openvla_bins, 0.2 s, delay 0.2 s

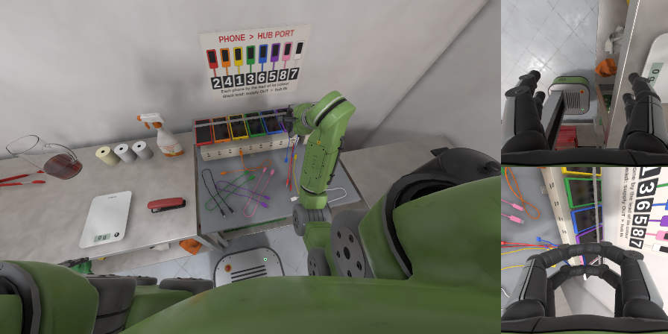R 155 -167 621, -10 -19 98, -4 -98 -19, 0, tips 18 -3 130, 18 5 131, -18 6 131, -18 -6 130. L -572 382 529, 0 53 85, -17 -84 52, 126, tips 18 74 147, 18 -74 147, -18 -74 147, -18 74 147. Base. Camera 740, 0 -53 -85

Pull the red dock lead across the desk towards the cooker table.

128 128 128 128 128 128 0 128 128 128 128 128 128 128 128 128 128 128 128 128 128 128 128 128 128 255 128 128 128 128 128 128 128 128 128 128 128 128 128 128 128
